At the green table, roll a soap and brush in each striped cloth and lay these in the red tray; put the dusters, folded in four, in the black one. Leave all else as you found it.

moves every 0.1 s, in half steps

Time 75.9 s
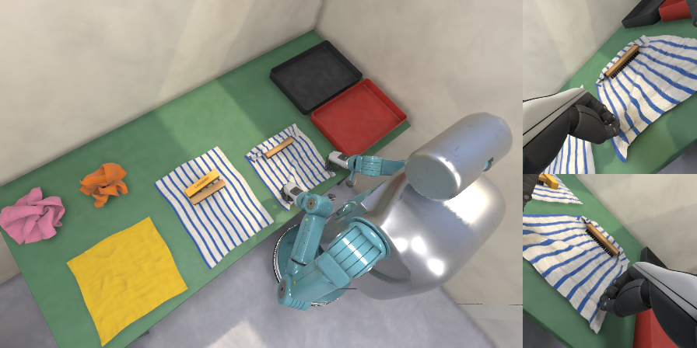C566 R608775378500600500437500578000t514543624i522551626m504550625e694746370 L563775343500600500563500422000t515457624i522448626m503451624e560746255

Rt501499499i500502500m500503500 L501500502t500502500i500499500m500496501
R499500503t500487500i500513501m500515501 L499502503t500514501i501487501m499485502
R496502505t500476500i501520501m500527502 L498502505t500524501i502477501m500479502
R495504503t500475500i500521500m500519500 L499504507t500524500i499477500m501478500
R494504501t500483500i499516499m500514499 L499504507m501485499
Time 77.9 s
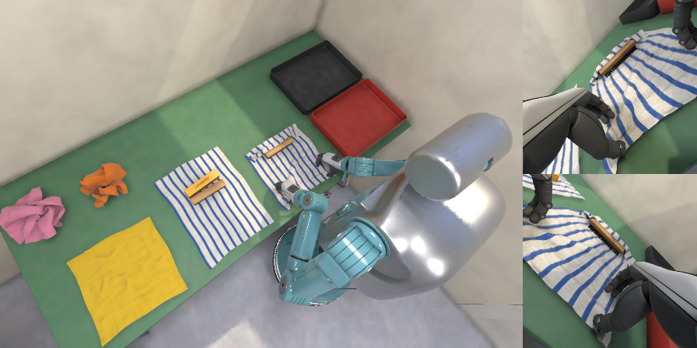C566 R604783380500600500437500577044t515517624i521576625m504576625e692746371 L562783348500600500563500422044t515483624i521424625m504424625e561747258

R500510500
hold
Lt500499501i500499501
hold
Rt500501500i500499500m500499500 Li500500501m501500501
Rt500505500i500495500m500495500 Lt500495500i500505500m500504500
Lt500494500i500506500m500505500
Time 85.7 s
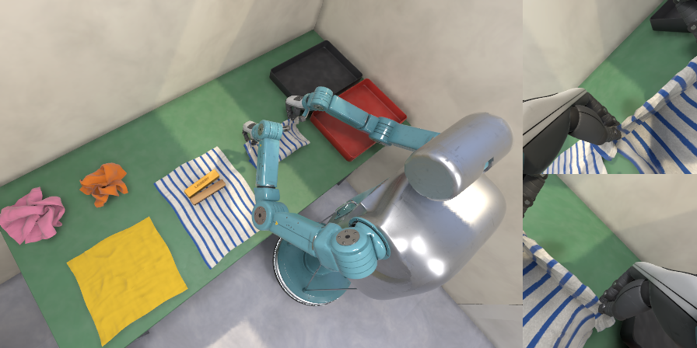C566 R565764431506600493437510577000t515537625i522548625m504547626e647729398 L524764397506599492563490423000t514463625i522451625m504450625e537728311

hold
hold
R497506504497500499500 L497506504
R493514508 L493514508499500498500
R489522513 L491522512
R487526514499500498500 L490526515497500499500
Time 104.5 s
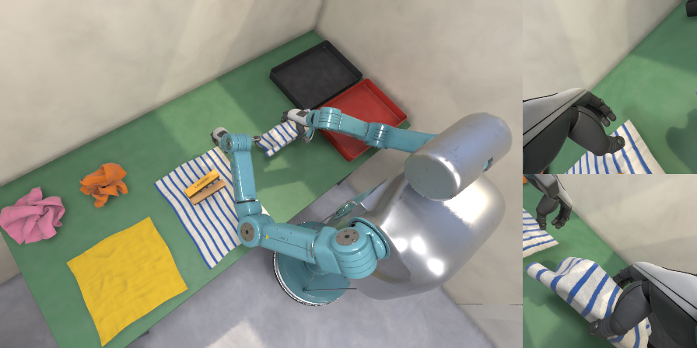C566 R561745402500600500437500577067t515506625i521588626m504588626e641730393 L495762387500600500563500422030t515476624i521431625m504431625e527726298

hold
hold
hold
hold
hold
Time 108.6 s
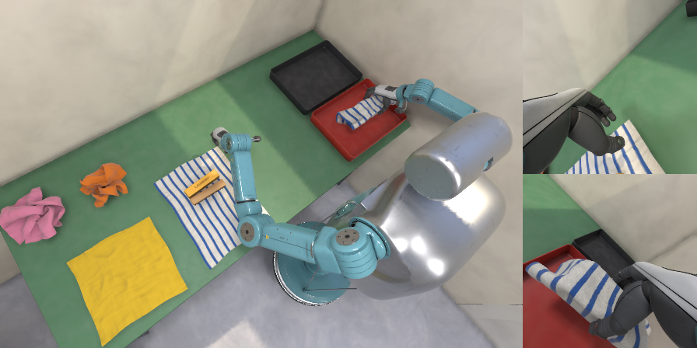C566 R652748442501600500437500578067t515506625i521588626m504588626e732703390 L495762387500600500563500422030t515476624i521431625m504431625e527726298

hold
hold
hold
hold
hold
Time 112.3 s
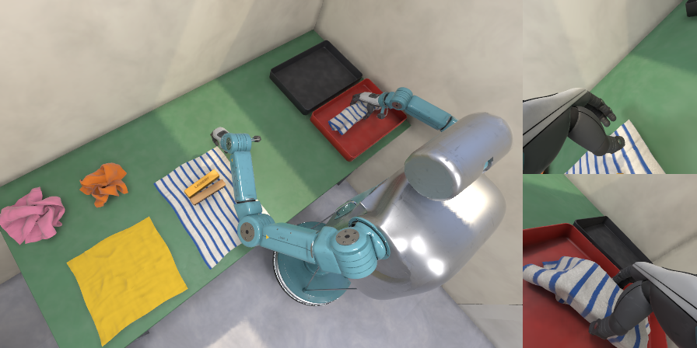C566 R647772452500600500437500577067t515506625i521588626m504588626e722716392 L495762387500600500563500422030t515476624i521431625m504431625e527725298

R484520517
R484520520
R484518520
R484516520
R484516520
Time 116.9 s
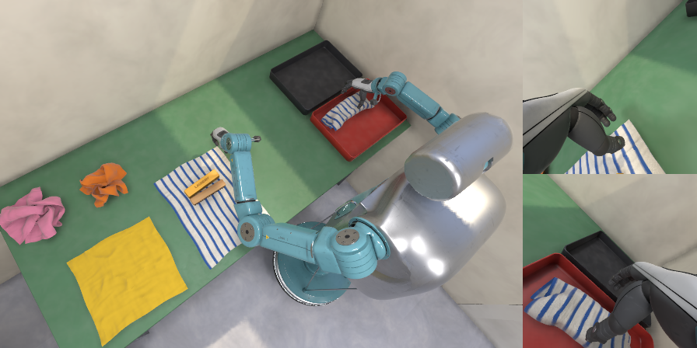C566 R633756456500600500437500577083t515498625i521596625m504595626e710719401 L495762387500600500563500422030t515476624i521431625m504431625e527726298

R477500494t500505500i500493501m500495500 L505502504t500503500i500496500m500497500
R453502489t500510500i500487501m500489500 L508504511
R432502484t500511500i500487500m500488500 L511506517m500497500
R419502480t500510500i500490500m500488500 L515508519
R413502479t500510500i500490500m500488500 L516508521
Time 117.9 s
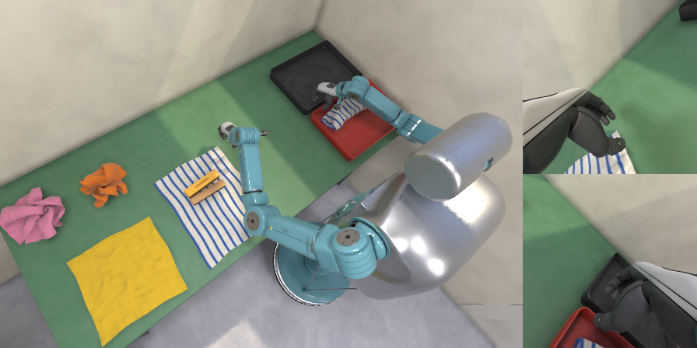C566 R593758447500600500437500577036t516521624i521571624m504572624e677729404 L502765397500600500563500422037t515479624i521427625m504427625e531726306

R414510483t500508499i500496500m500497500 L518508525
R414518487t499499501i500503501m500502501 L519510526
R416526495m500501500 L523512531
R419534501 L527512533
R420536502501502502500 L528512535500502500500
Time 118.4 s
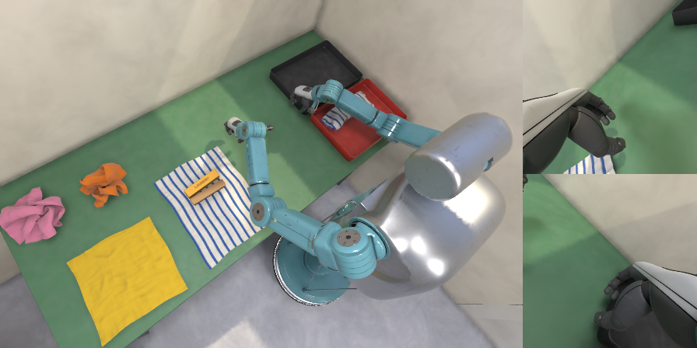C566 R571764445501600500437500578036t515521624i521572625m504573625e656729402 L509768405500600500563500422037t515479624i521427625m504427625e535725313

R421536502 L525512534
R433532502 L521510530
R448524501 L517508523
R471514502 L510504510
L504502503
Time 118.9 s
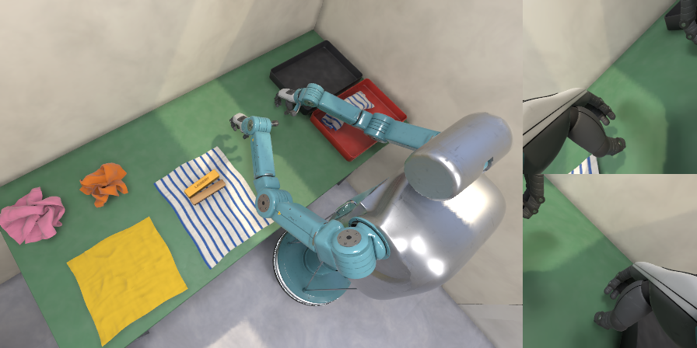C566 R557770445500600500437500578036t515521625i521572625m504573625e640724399 L513770411500600500562500422037t515479624i521427625m504427625e540724319

hold
L500500500
hold
R500500500
B500503500
B500510500
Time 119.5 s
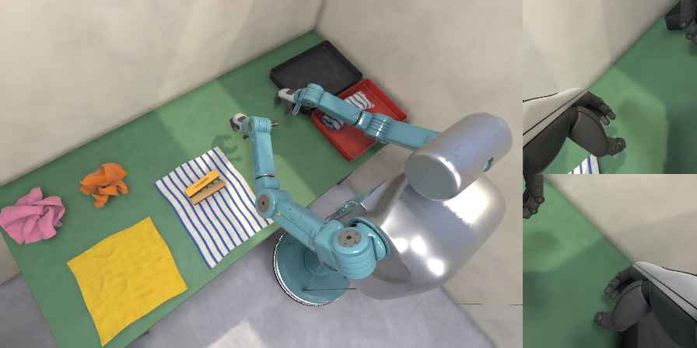C566 R557770445500600500437500578036t515521625i521572625m504573625e640724398 L512770410500600500562500422037t515479624i521427625m504427625e539724319

B500520501
B500531501
B500541501
B500549501
B501555502
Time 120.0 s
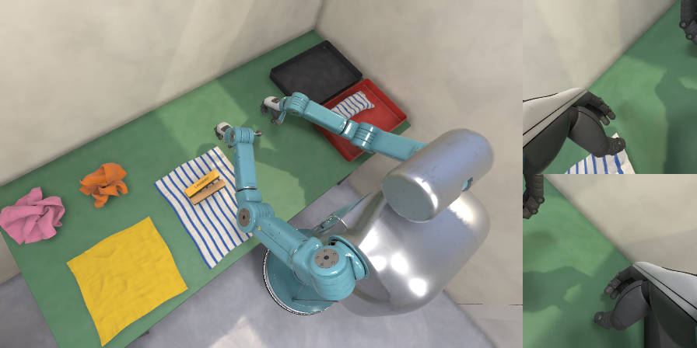C566 R542770433500600500437500578036t515521625i521572625m504573625e626724387 L498770399500600500563500422037t515479624i521427625m504427625e525724307

B501560502
B500563502
B500565501
B500566501
B500564502
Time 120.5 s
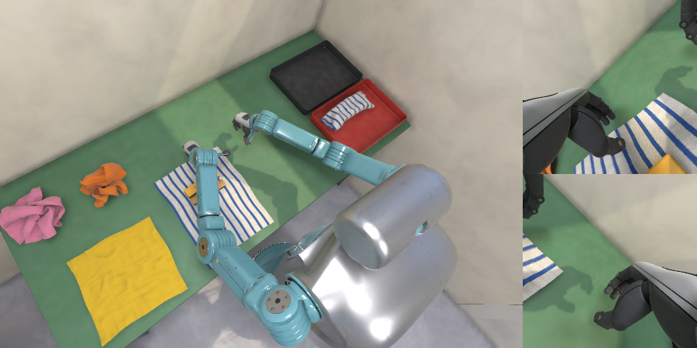C566 R511770408500600501437500577036t515521625i521572625m504573625e597724365 L467770373500600500563500423037t515479624i521427625m504427625e497724285

B500560502
B500555502
B500549501
B501541501
B501531501
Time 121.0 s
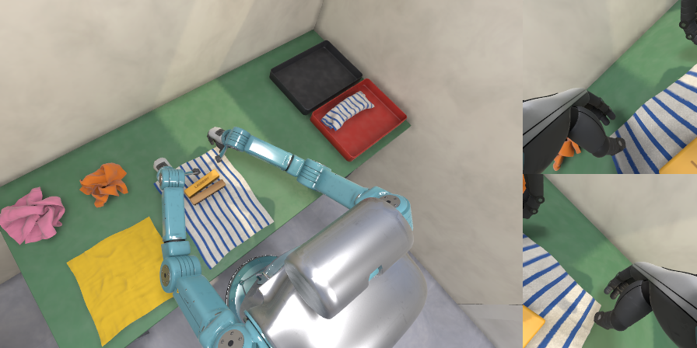C566 R488770391500600501436500577036t515521625i521572625m504573625e574724347 L444770355500600500564500423037t515479624i521427625m504427625e474724266

B500521501
B500511500
hold
hold
hold
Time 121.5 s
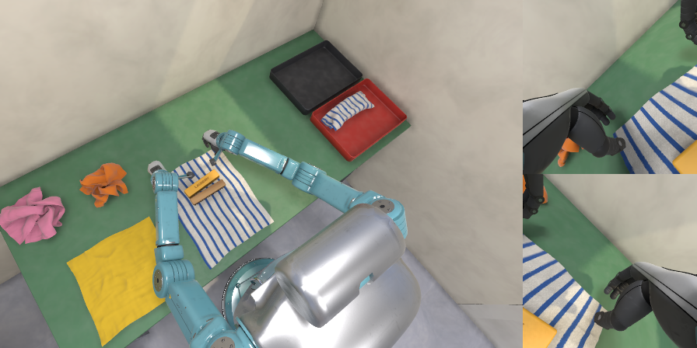C566 R485770388500600500436500577036t515521625i521572625m504573625e569724343 L441770353500600500564500423037t515479624i521427625m504427625e470724262

hold
hold
hold
hold
R501512502 L501510502
R501524502 L499524503
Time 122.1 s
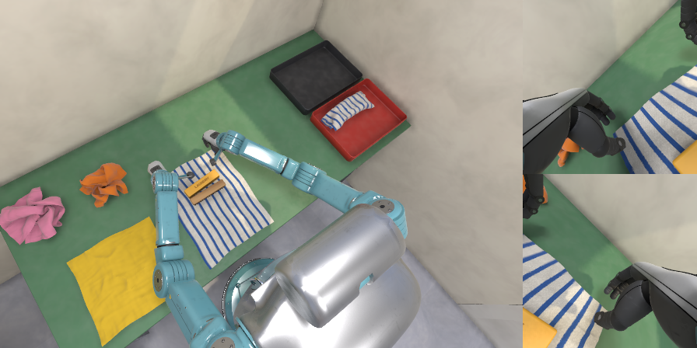C566 R485771388500600501436499577036t515521625i521572625m504573625e569724343 L441771353500600500564500423037t515479624i521427625m504427625e470724262

R502534504 L500536504
R504538503 L501538506
R504538503500502500500 L500536504500502500500
R501532502 L499530503
R500524500 L500524500
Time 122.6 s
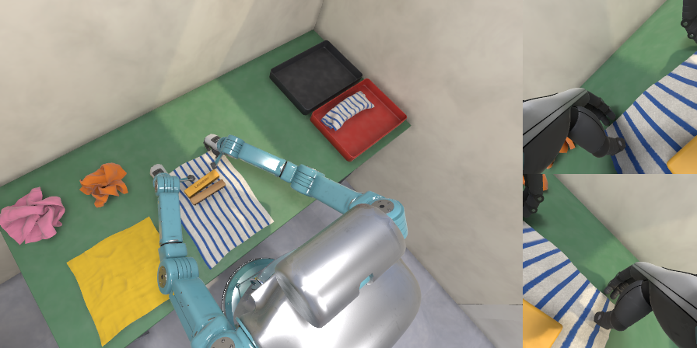C566 R486780389500600500437500578036t515521625i521572625m504573625e568726341 L441780354500600500563500422037t515479624i521427625m504427625e472724264

R500520500 L500520500
R500516500 L500516500
R500510500 L500512500
R500504500
hold
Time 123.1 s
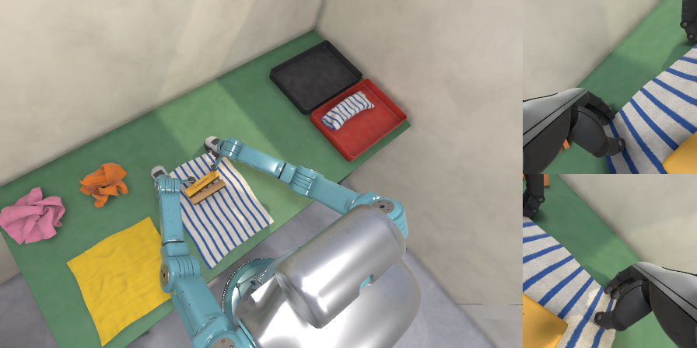C566 R486783389500600501437499577036t515521624i521572625m504573625e567726340 L441783354500600500563500422037t515479624i521427625m504428625e473724265

hold
Rt501506500i500495500m500496500 Lt500495500i500505500m500504500
hold
Ri500495500m500496500 Lm500504500
Rt500505500i500495500m500496500 Lt500495500i500505500m500504500
Rt500505500i500495500m500496500 Lt500495500i500505500m500504500
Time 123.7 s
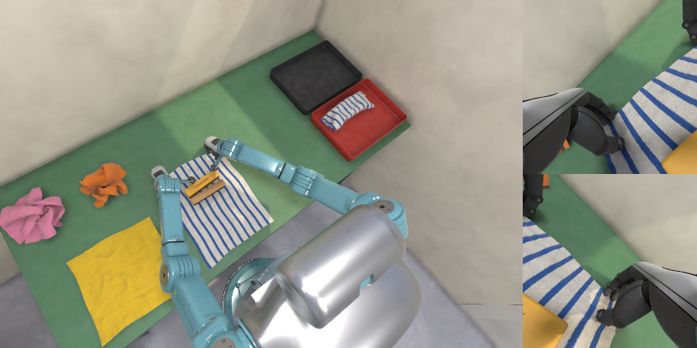C566 R486783389500600500437500577025t515526625i521566626m504568625e567726340 L441783354500600500563500422028t515476625i521433625m504433625e473724265

Rt500505500i500495500m500496500 Lt500495500m500504500
Rt500505500i500494500m500496500 Lt500494500i500505500m500504500
R501506502t500506500i500494500m500496501 Lt500493499i500505500m500504500
Rt500506500i500494500m500496501 Lt501493499i500505500m500504500
Rt500507500i500494500m500495500 Lt501493499i500505500m500504500
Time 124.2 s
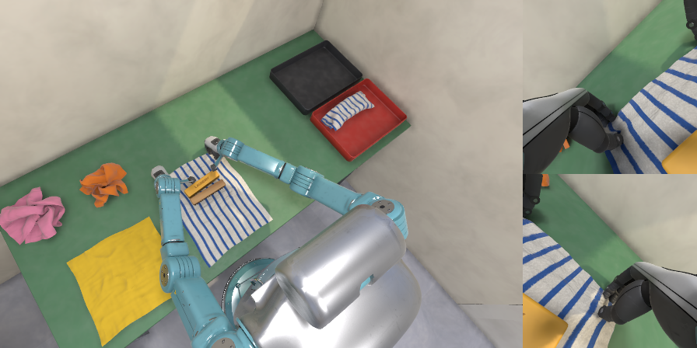C566 R486783389500600500437499577014t515531625i521559626m504562626e567726340 L441783354500600500563500422018t515472625i521439625m504438625e473724265

Rt500507499i500494499m500494499 Li500505500m500504500
Rt500508499i500493499m500494499 Lt500495500i500506500m500504500
Rt500508499i500494500m500495500 Lt500495500i500506500m500504500
Rm500495500 Lt500495500i500507499m500505500
Rt500506499i500495499m500495500 L499506498t500494500i500507499m500505500
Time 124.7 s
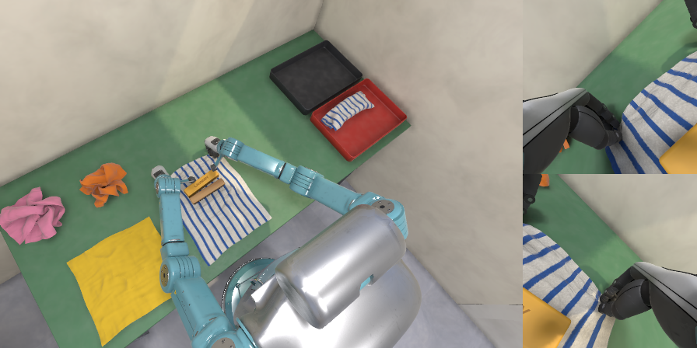C566 R486783389500600500437499577000t515538625i522552626m504554625e567726340 L441783354500600500563500422006t515466625i522447626m504444625e473724265

Rt500501499m500495500 Lt500494500i500506499m500505500
Rm500495500 Lt500493499i499505499m500505500
Rt500503499i499498499m500497500 Lt500492499m500505500
Rt500508498i499496499m500500499 Lt500491499m500505500
Rt501512497i499494498m500500499
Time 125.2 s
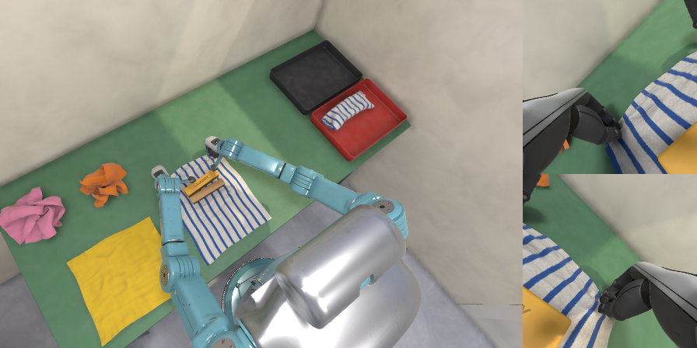C566 R486783389500600501437499577000t515537625i522551626m504550625e567726340 L442783354500600500563500422000t515463626i521452625m504452626e473724265

Rt501513496i499492497m500499498 Lt500490499
Lt500493498
Lt500489496i500505498m501504498
Lt501483495i499508497m501505498
hold
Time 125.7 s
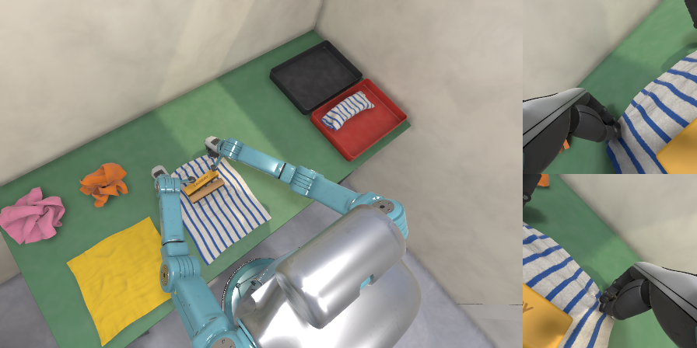C566 R486783389500600501437499577000t514539625i522551626m504550625e567726340 L442783354500600500563500422000t516460626i521451625m504453626e473724265

Li499508497m500504498
hold
hold
hold
R501500502 L496502497
R503494501 L498494496
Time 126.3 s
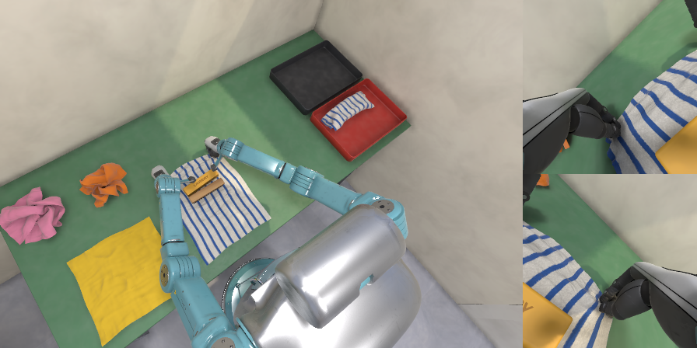C566 R486783389500600500437500578000t514539624i522550626m504550625e567726340 L441783354500600500563500422000t515458626i522451625m504455625e473724265

R502484499 L499486498
R503476496 L501478497
R503474496 L503474496
R502476499 L504476498
R502480499 L502480499
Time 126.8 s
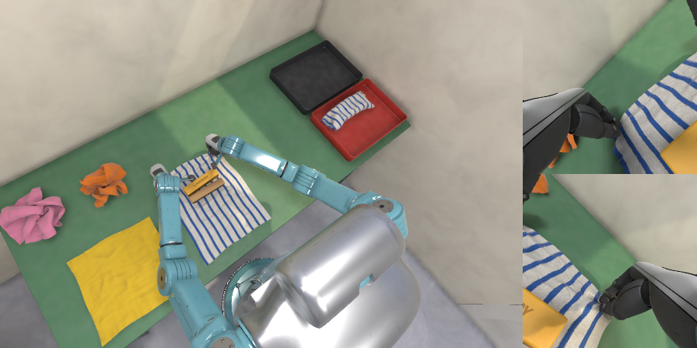C566 R486777388500600501437499578000t514539624i522550626m504550625e569726341 L442777354500600500563500422000t515458626i522451625m504455625e472724263

R502486499 L501486497
R500492500 Lt500498498i499499500m500495500
L500498500
R500500500 Lt500498499i499499500m500495501
L501500502t500496499m500498501
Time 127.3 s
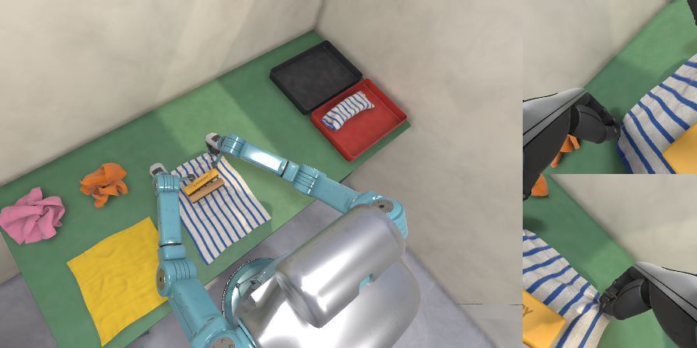C566 R486776388500600500437500578000t514539624i522550626m504550625e570726342 L442776353500600500563500422000t514460625i521451625m504451625e471724263

Lt501494499i500500499
Lt501494498i500499500
Lt501495499
Lt501496499
hold
Lt501496498i501498500
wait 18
L502502499
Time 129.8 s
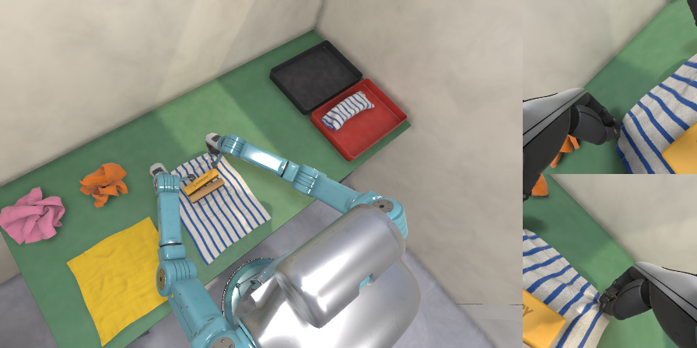C566 R486776388500600500437500578000t514539624i522550626m504550625e570726342 L442776354500600500563500422000t514461625i521451625m504450625e471724263

L502502499501500502500t500501500i501492502m500496501
L503504501t500512500i501483502m500485501
L504506500503500501500t500521500i501477501m500480500
L504506500t501520499i500482499m500479499
L504504500501500502500i499485498
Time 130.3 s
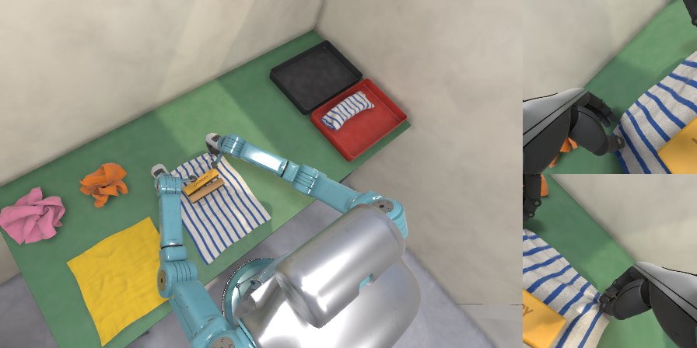C566 R486776388500600500437500578000t514539624i522550626m504550625e570726342 L443777353499600501563501422030t514477625i522432626m504432626e472726262

L505504502501500502500
L505506502503500501500t500502500
L504504500i500499500
L504504498501500502500
L504506500501500502500t500499500
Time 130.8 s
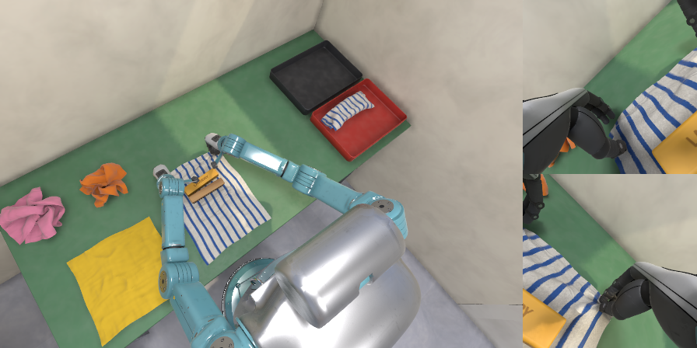C566 R486776388500600500437500578000t514539624i522550626m504550625e570726342 L444778354498600503563503422043t515483624i521425625m504425625e473727261

L503508501
L503510501
L502512499501500502500
L502516499
L500520500
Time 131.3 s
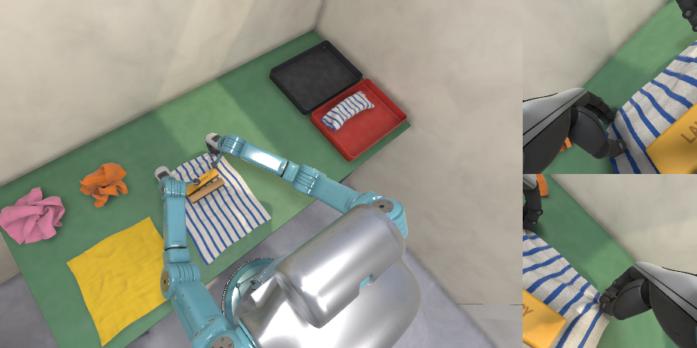C566 R486776388500600500437500578000t514539624i522550626m504550625e570726342 L445782354497600503563505422042t515482624i521425625m504425625e474728261

L500518500
L500514500
hold
L500508500t501499500
L500508500
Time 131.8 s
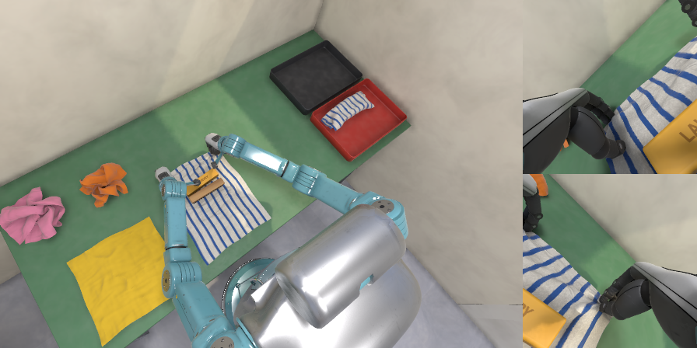C566 R486776388500600501437499578000t514539624i522550626m504550625e570726342 L445783354497600503563504422043t514482624i521425625m504425625e474727262

hold
Lt501497500i500502500m500502500
Lt501495500i500505500m500505500
hold
Li500505500m500505500
Li500505500m500505500
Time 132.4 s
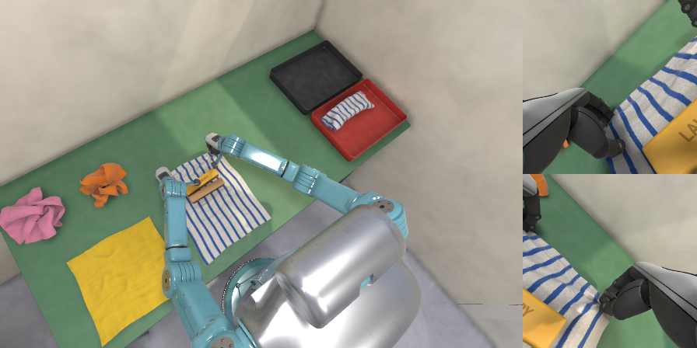C566 R487776388500600501437499578000t514539624i522550626m504550625e570726342 L445783354497600503563504422035t514481624i521430625m504430625e474727262

Lt501495500i500505500m500505500
Li500505500m500505500
Li500505500m500505500
Lt501494500i500505500m500505500
Li500505500m500505500
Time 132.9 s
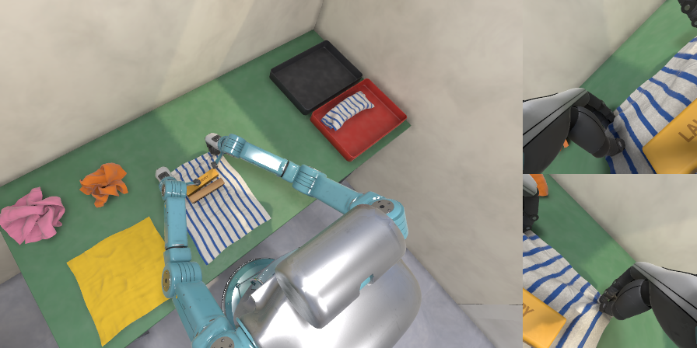C566 R487776388500600501437499578000t514539624i522550626m504550625e570726342 L445783354497600503563504422026t514479624i521438625m504438625e474727262

Lt501494500i500505500m500505500
Lt501493500i500505500m500505500
Lt501493500i500505500m500505500
Lt501492500i500505500m500505500
Lt501492500i500505500m500505500
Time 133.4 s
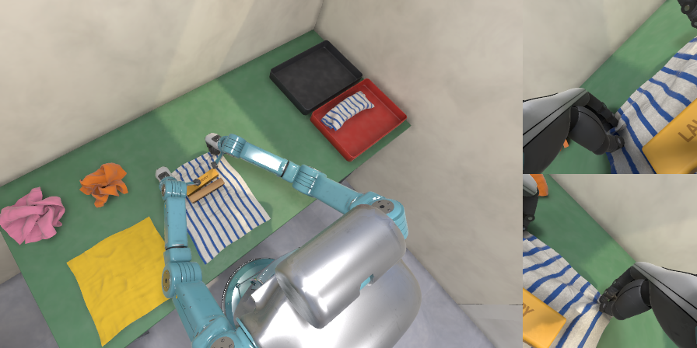C566 R487776388500600501437499578000t514539624i522550626m504550625e570726342 L445783354497600503563504422016t514476625i521444626m504445625e474727262

Lt501491499i500506500m500505500
Lt501490499i500506499m500505500
Lt501490499i500506499m500505500
Lm500505500
Lt500492499
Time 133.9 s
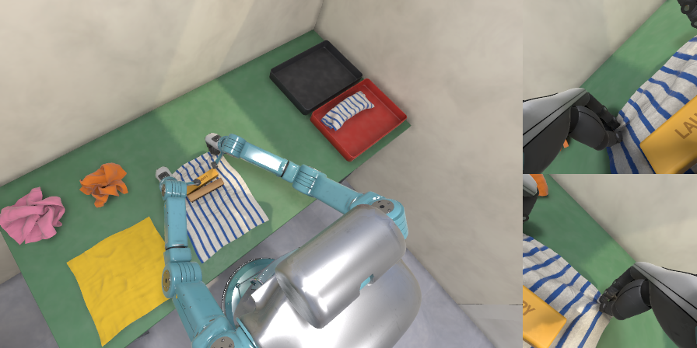C566 R487776388500600501437499578000t514539624i522550626m504550625e570726342 L445783354497600503563504422000t515468625i522452625m504453626e474728262

Lt500492500
Lt500492500
Lt500491499
Lt500489499
Lt500491498i499501500m500501499
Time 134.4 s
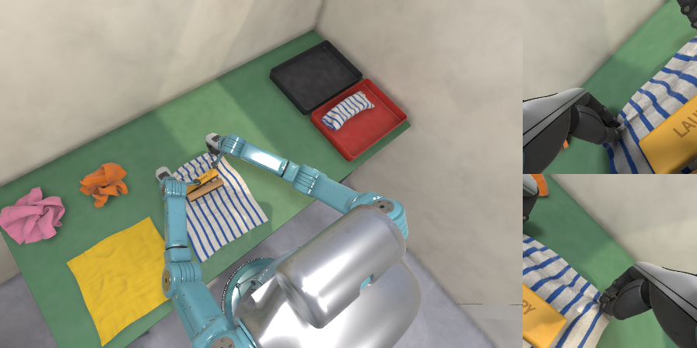C566 R487776388500600501437499578000t514539624i522550626m504550625e570726342 L445783354497600504563505422000t515464626i522451625m504453626e474728262

Lt501488496i499504498m500502498
Lt501484494i498508497m500504497
hold
hold
Lm501503499
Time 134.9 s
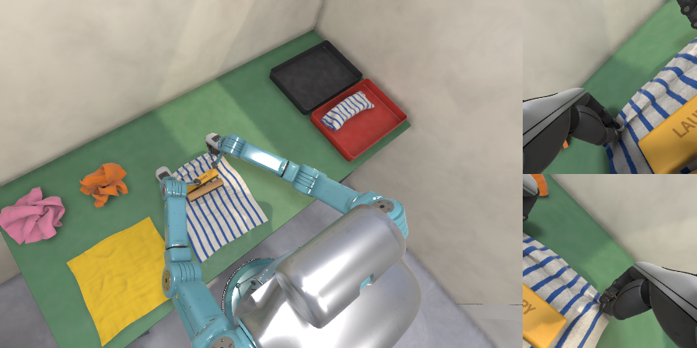C566 R487776388500600501437499578000t514539624i522550626m504550625e570726342 L445783354497600504563505422000t514464626i520452625m503454625e475728262

Lt502483495
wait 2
L498504496
L498498496
L498488496
L499478498
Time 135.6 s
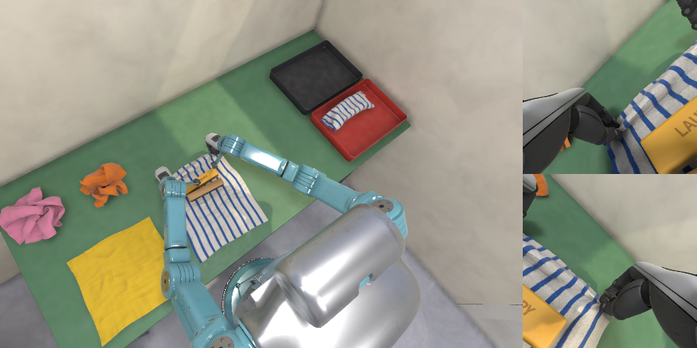C566 R486776388500600500437500578000t514539624i522550626m504550625e570726342 L445781354497600503563505422000t514464626i520451625m504454625e474728261

L500474500
L500474500
L500480500
L500484500
hold
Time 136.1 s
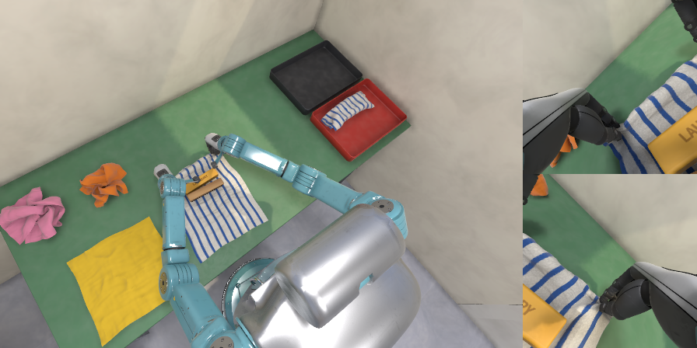C566 R486776388500600500437500578000t514539624i522550626m504550625e570726342 L445776354497600503563505423000t514464626i520451625m504454625e473728261

hold
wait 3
L501500502
L504500503
hold
L500500500
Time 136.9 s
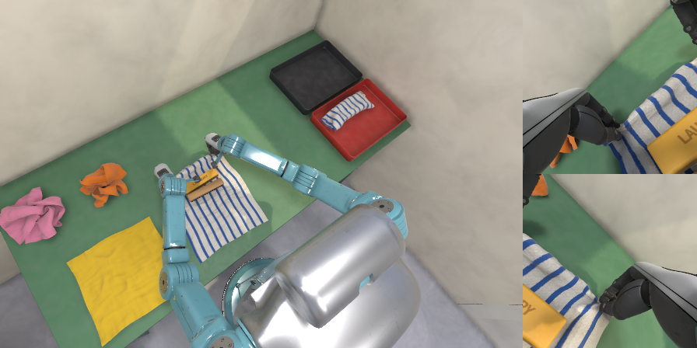C566 R486776388500600500437500578000t514539624i522550626m504550625e570726342 L445776354497600503563505422000t514464626i520451625m504454625e473727261

hold
hold
R504494495504500503500 L502494495503500501500
R509488491507500505500 L506488490506500503500
R515482485512500509500 L509482484508500507500e491518466
R517478484514500513500 L511478478510500510500e491520462
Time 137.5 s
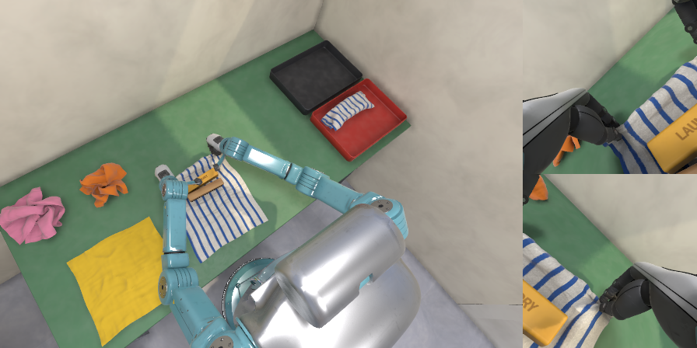C566 R488773387496600506437493577000t514539624i522550626m504550625e575730341 L446773352494600507563509423000t514464626i520451625m504454625e472730257

R520480482514500513500 L513478477512500509500
R520482478516500512500 L515482478514500509500
R521488475516500512500 L516490475513500511500
R522494474516500512500 L520494473514500513500
R522496472513500511500 L522496472516500512500
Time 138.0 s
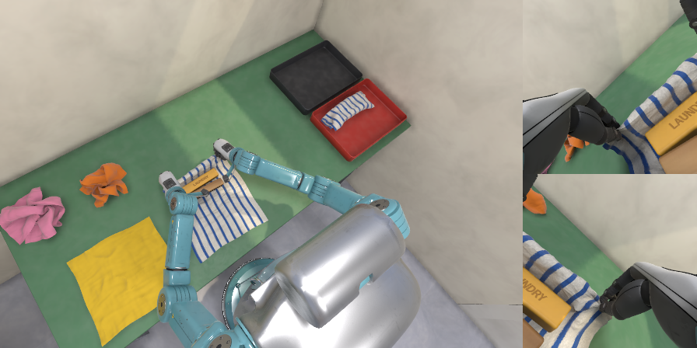C566 R493769381484597520439475575000t514539624i522550626m504550625e587737337 L450769346484597519561525425000t514464626i520451625m504454625e473736245

R522498472513500511500e543520483 L522498472515500510500
R522502472516500512500 L521504471514500513500
R524508473517500514500 L522508472517500514500
R524512473517500514500 L522510472516500512500
R522514474516500512500 L522512474516500512500
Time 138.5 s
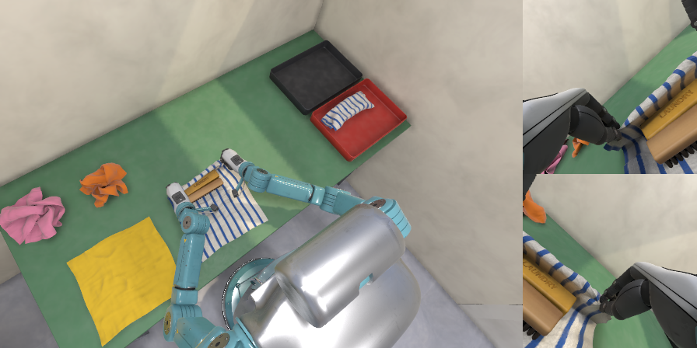C566 R498770375474591531443459571000t514539624i522550626m504550625e598743330 L455770340474591532558541429000t514464626i520451625m504454625e478743233

R519516476515500510500 L522518477514500513500e523516463
R516520480513500511500 L518522479513500511500e522512465
R515524481512500509500 L515524481512500509500e522512470
R513528482511500508500 L513526482511500508500
R511526487508500507500 L511524487508500507500
